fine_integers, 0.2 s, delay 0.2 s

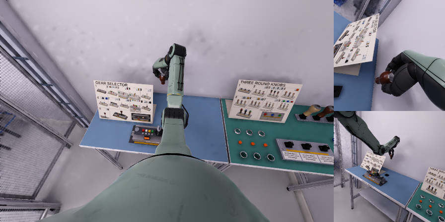R 817 117 1150, 19 -11 -97, 46 89 -1, 39, tips 20 25 149, 31 84 150, 8 83 149, -13 52 67. Base. Camera 102 8 1763, 58 6 -81, 11 -99 0
81713,11653,114994,6874,28424,-979,3934,1970,2495,14883,3068,8406,15031,830,8271,14934,-1348,5220,6689,0,0,0

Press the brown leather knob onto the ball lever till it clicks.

72807,11598,113771,6313,28647,-812,2437,2383,5701,13977,2892,6650,14547,748,7103,14510,-1346,5224,6681,15,-1,5
